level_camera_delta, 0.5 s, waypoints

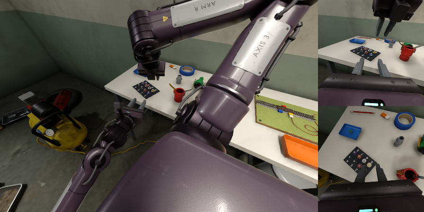R -26 307 470, 4 83 56, 100 0 -8, 29. L -96 374 363, 26 16 95, 96 0 -27, 40. Camera 428, 0 74 67, 100 0 0

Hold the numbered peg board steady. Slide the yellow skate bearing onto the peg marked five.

done
